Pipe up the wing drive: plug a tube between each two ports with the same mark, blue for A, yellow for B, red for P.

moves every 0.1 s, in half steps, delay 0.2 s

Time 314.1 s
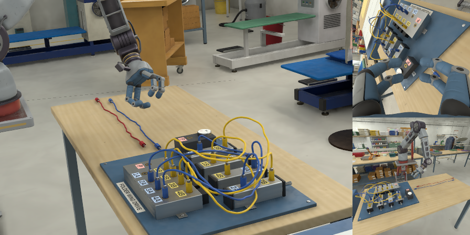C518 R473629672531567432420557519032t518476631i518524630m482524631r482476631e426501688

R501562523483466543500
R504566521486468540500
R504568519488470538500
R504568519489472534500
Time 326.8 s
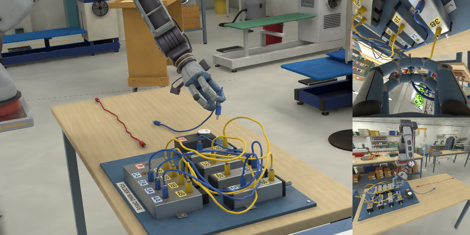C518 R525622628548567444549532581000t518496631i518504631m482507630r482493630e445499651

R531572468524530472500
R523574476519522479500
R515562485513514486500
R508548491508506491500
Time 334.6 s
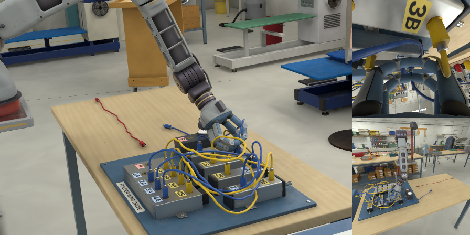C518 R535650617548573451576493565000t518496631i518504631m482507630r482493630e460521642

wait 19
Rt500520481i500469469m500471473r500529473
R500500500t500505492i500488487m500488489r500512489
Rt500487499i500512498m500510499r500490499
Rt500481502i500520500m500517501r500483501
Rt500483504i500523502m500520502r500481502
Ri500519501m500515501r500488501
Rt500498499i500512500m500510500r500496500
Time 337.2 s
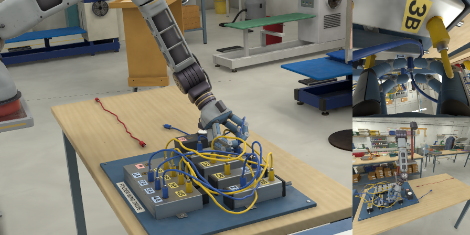C518 R536650617549573451576493565020t518481631i518517630m482517630r482483630e460521642

hold
Rt500500499
Ri500500501m500500501
Ri500497500m500498500
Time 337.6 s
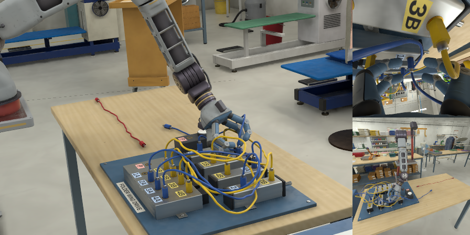C518 R535650617549573451576493565039t518476630i518532630m482530630r482475630e460521642

R500502500i500496500m500497500
R493494507i500495500m500496499
R480480518i500496501m500497500
R463460531i500496500m500497500
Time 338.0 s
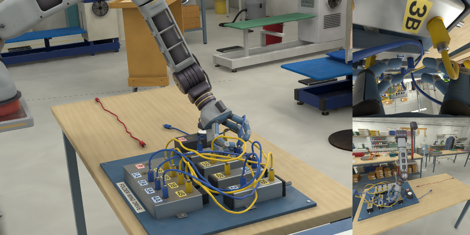C518 R535650617548573451576493565037t518476630i518529630m482528631r482475630e460521642

R451446541i500497500m500498500
R440434553m500498500
R433428560i500498500
R427424565
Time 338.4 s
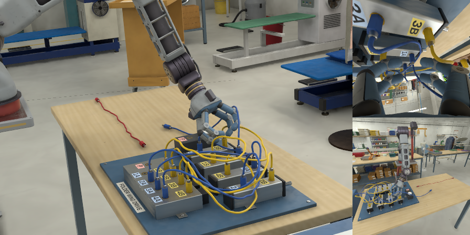C518 R526639626549573451576492565032t518476630i518524631m482524630r482475630e453509648

R425422568i500501500m500501500
R424418570i500501500m500501500
R424418572
R424420574502502502500
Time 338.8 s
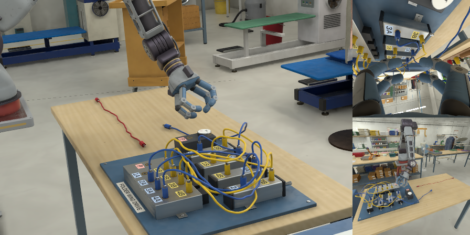C518 R513625638549572451576492565031t518476630i518523631m482524630r482475630e443497654

R425424576501502504500
R438450575505502517500
R456490573512504533500
R475524570520504543500
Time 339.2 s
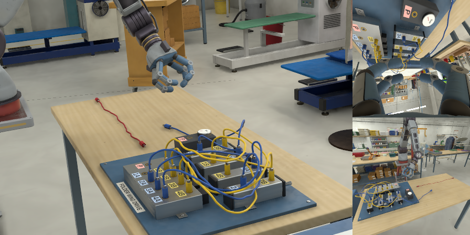C518 R497609653547574452576493564032t518476630i518524631m482524630r482475630e426483660

R485540572525504546500
R491548576529504549500
R494556578533504550500
R495560583537502550500
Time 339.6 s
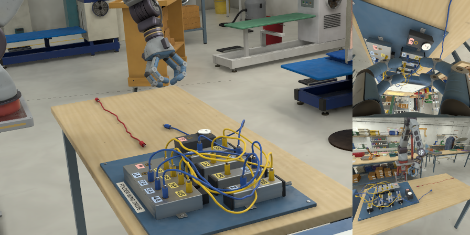C518 R491614668522590462578507562032t518476630i518524631m482524630r482475630e424483663

R498560589542502552500
R498548598550502553500
R498532608557502552500
R499532606560502547500
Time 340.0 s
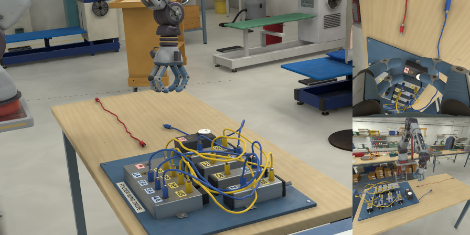C518 R488626686488598487574518564032t518476630i518524631m482524630r482475630e435494665

R500548598557502538500
R502564578549502529500
R502574562541502521500
R500578549534504515500
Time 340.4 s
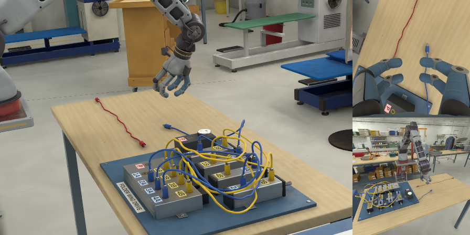C518 R487633708459588523570514570032t518476630i518524631m482524630r482475630e448510666

R502578541530504512500
R503572535525504509500
R502566531521504508500
R499554524517502506500
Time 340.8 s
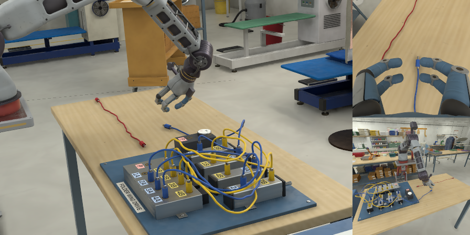C518 R486648719451576542570506571032t518476630i518524631m482524630r482475630e456529667

R501542516513502505500
R500524510508502502500
hold
R500502502502500500500
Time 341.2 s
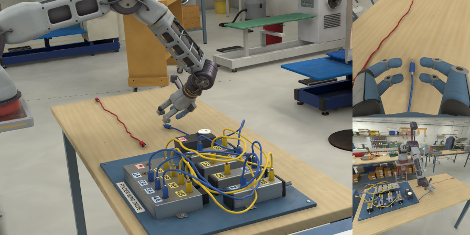C518 R486658724448569551571501571032t518476630i518524631m482524630r482475630e460544668

hold
hold
hold
R500512500500506498500t500502500i500498500m500498500r500502500
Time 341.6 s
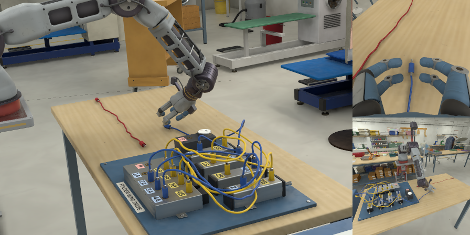C518 R486659724448568552571500571032t518476630i518524631m482524630r482475630e460545668

R498522498500512498500t500505500i500495500m500495500r500505500
R498526498500510500500i500495500
R500522500t500503500i500495500m500495500r500505500
R500520500t500502500i500495500m500495500r500505500
R500518500t500502500i500495500m500495500r500505500
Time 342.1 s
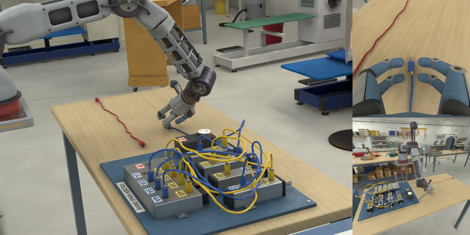C518 R486663724452568555575500566023t518480630i518520631m482520630r482480630e461547667

R500514500t500503500i500495500m500495500r500505500
R500508500t500503500i500495500m500495500r500505500
Rt500504500i500495500m500495500r500505500
R500502500t500504500i500495500m500495500r500505500
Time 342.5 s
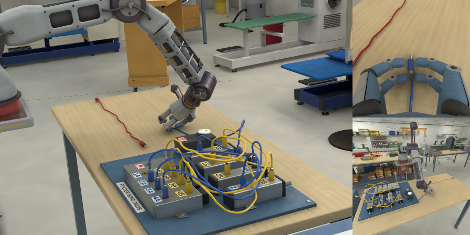C518 R486666724452568555575500566015t518483631i518514631m482514630r482485630e461549668

Rt500504500i500495500m500495500r500505500
Rt500504500i500495500m500495500r500505500
Rt500504500i500495500m500495500r500505500
Rt500504500i500495500m500495500r500505500
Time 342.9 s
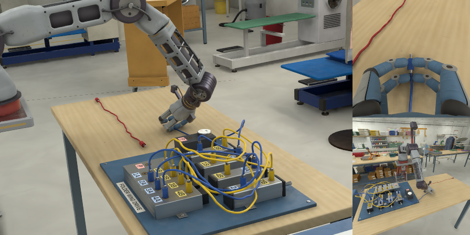C518 R486666724452568555575500566005t518487631i518509631m482510630r482490630e461549668

Rt500505500i500495500m500494500r500506500
Rt500505499i500495499m500499499r500501499
Rt500505500
Rt500506499
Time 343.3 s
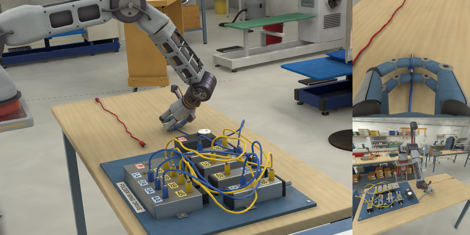C518 R486666724452569555575500566000t518492631i518504632m482508632r482492632e461549667

hold
R500500500t500503497i500496497
R500492500t500508493i500486490m500489494r500511494
R500476500t500517486i500474478m500477483r500523483
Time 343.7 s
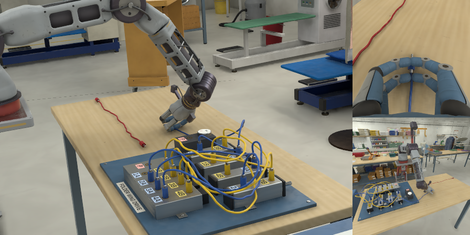C518 R486666724452569555575500566000t518494633i518505633m482509631r482491631e461549668

R500448498t500524478i500466465m500468470r500532470
R500426492498500500500t500525477i500465462m500466467r500533467
R509408465496502497500r500533467
R515402436493502496500r500533468
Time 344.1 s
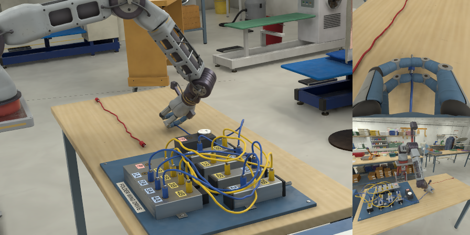C518 R486661724452568555575500566000t518495631i518504631m482508630r482493630e460545667

R523404409491504496500i500464463
R525410399489504496500
R526412393489504496500
R526412393489504496500
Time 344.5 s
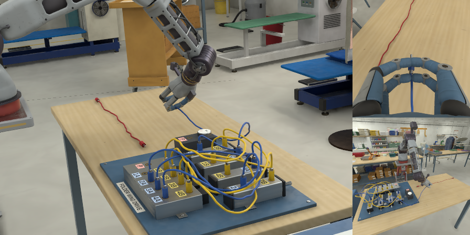C518 R489642712455572552576501565000t518496631i518504631m482507630r482493630e458526660

R526414393489504496500
R528414393487504495500
R528414395487504495500
R528414393489504494500
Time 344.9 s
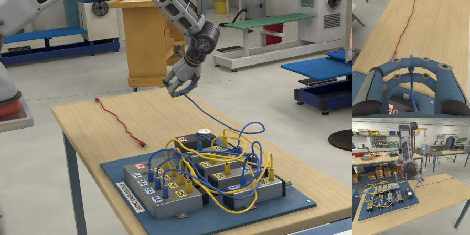C518 R494624690459577548579503562000t518496631i518504631m482507630r482493630e453509646

R526416393489504494500
R528416393489504494500
R528418393489504496500
R529420390489504496500
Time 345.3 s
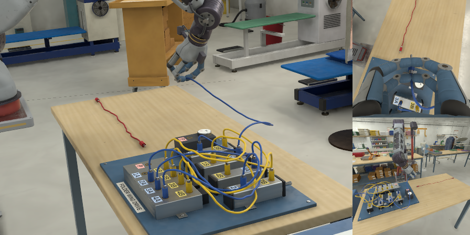C518 R501604665465584542581504558000t518496631i518504631m482507630r482493630e445495632

R529424388487504493500
R530428386487506493500
R530432384489506494500
R530436382489506494500
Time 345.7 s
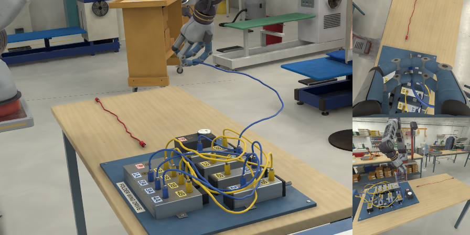C518 R506590645470588538583505556000t518496631i518504631m482507630r482493630e441491625

R531438380487506491500
R531442378487506491500
R531444378487506493500
R533444378487506493500
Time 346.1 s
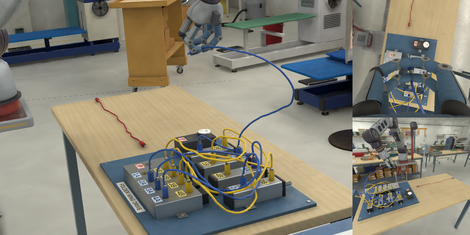C518 R512576620476592532586505551000t518496631i518504631m482507630r482493630e439489615

R531444378487506491500
R525454380486506491500
R491494406477510491500
R453538441469512494500
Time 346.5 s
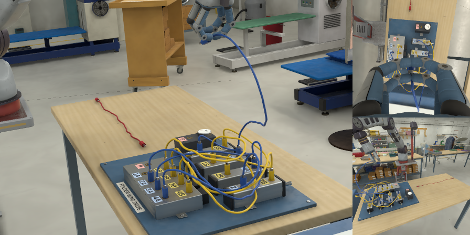C518 R519563591483596524588504547000t518496631i518504631m482507630r482493630e440493603

R423574486466512495500
R414596519466510497500
R409602536466510497500
R407602536468508496500
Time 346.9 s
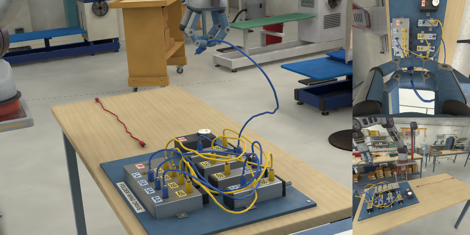C518 R512570580488599508592508539000t518496631i518504631m482507630r482493630e432485605

R407602536470510496500
R409602536470510496500
R413602535468510496500
R415602534467510493500
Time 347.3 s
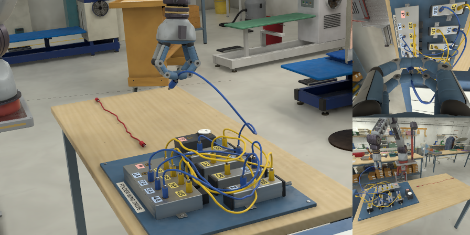C518 R493591587490599486594514530000t518496631i518504631m482507630r482493630e423476614

R430600533467510493500
R446596532467510493500
R467590530465510491500
R480582529466510489500
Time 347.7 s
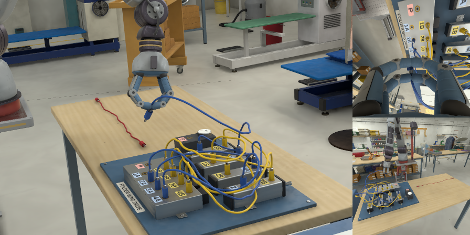C518 R476612593493593465597515520000t518496631i518504631m482507630r482493630e426477622

R488578526466510489500m500467468
R491576523468510489500
R493574523468508487500
R494568521470508488500
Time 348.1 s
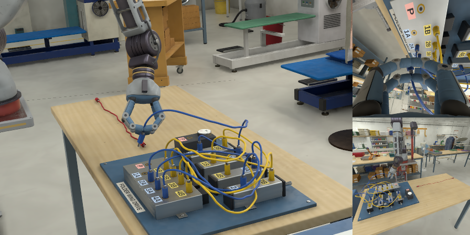C518 R471629599495582444599513510000t518496631i518504631m482507630r482493630e440489632

R494554519475506491500
R496538511483504494500
R499518506491502496500
R500508502
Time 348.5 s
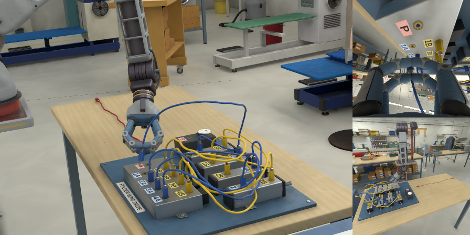C518 R470643603497569428600507502000t518496631i518504631m482507630r482493630e452507644

hold
hold
hold
hold
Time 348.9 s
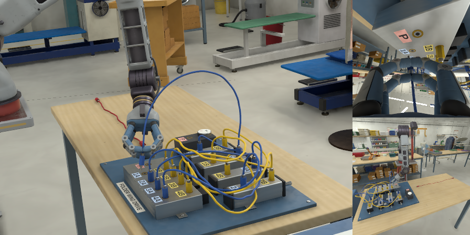C518 R470646603497566425600506501000t518496631i518504631m482507630r482493630e454511647

hold
hold
hold
hold
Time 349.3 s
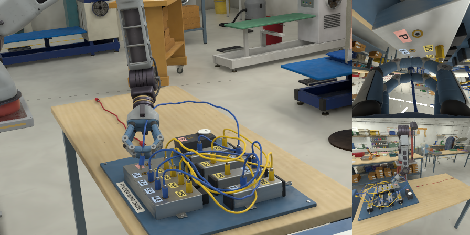C518 R470646603497566425600506501000t518496631i518504631m482507630r482493630e454511647

hold
hold
hold
hold
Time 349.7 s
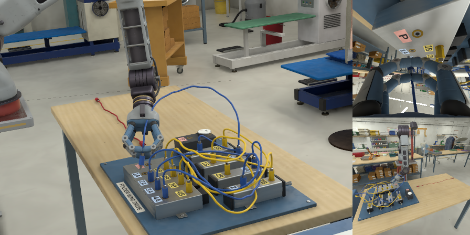C518 R470646603497566425600506501000t518496631i518504631m482507630r482493630e454511647

hold
hold
hold
hold
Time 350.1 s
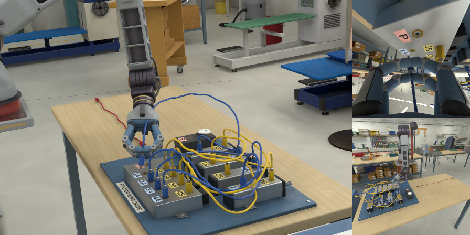C518 R470646603497566425600506501000t518496631i518504631m482507630r482493630e454511647

hold
hold
R500500502506500493500
R500498502513500488500
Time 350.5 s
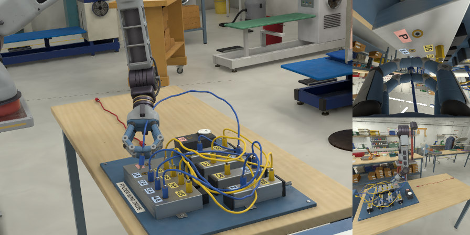C518 R470646603497566425600506501000t518496631i518504631m482507630r482493630e454511647

R498498502517500485500
R500500502518500483500
R500500502518500481500
R500498502518500483500
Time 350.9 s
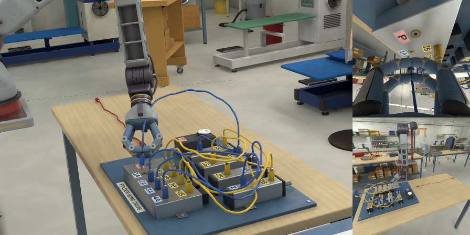C518 R470645604502571430600499501000t518496631i518504631m482507630r482493630e452507645

R500498502515500485500
R500498502511500488500
hold
R500500500502500498500
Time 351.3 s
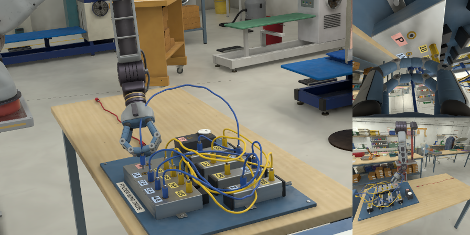C518 R470645605512579440599485500000t518496631i518504631m482507630r482493630e449502641

hold
hold
hold
hold
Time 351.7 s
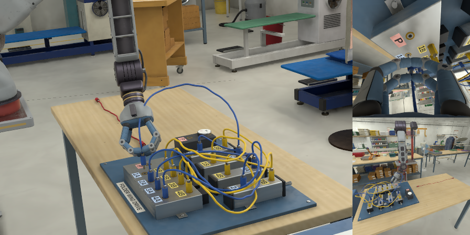C518 R470645605513580441599484500000t518496631i518504631m482507630r482493630e449501640

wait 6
R500506492
R501512486
R500514488
R501512494
